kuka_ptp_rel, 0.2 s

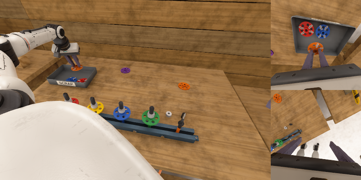R joints 117 15 -98 71 -65 98 -124, 503 -70 293, 0 0 -100, 0 -100 0, 128. L joints 90 95 -98 52 89 -61 15, 304 856 91, 22 33 -92, -84 54 -1, 23. Torso joints 338. Base. Head 49 42. Camera 125 63 514, 49 56 -67, 75 -66 0

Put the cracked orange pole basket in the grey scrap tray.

L: PTP_REL {A1 -1.60, A2 -4.73, A3 -1.56, A4 -10.83, A5 5.23, A6 1.29, A7 -4.84}
L: GRIP(0.0)
